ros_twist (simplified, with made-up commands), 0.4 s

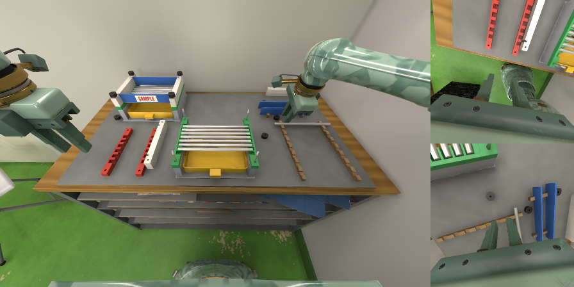R 588 -257 123, 22 0 -98, 98 -1 22, 21. L 374 300 219, 1 0 -100, -1 -100 0, 36. Base. Head 0 50. Camera 183 0 456, 64 0 -77, 0 -100 0

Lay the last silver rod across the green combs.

right_twist: {linear: {x: 0.105, y: -0.205, z: -0.012}, angular: {x: 0.00, y: 0.37, z: 0.00}}
right_gripper: {position: 0.021}
left_twist: {linear: {x: 0.000, y: 0.000, z: 0.000}, angular: {x: 0.00, y: 0.00, z: 0.00}}
left_gripper: {position: 0.036}
cmd_vel: {linear: {x: 0.000, y: 0.000}, angular: {z: 0.000}}
head: {pan: 0.00, tilt: 0.00}
